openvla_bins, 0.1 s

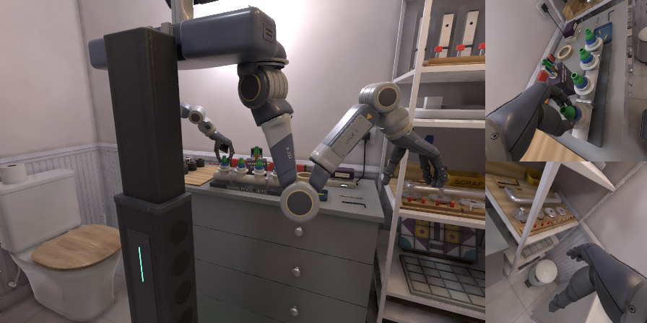R 425 50 633, 0 97 24, 100 0 2, 96, tips 15 -12 123, 21 106 124, 4 106 125, -13 107 122, -28 104 102. L -86 -9 1153, 0 97 23, -95 8 -31, 22, tips 15 -28 124, 24 -65 126, 6 -65 125, -10 -43 56, -22 -42 51. Base. Camera 388, -1 -97 -24

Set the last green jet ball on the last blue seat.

128 128 128 128 128 128 255 128 128 128 128 128 128 128 128 128 128 128 128 128 128 128 128 128 128 128 128 128 56 128 131 128 128 126 128 128 126 128 128 128 128 128 128 128 128 128 128
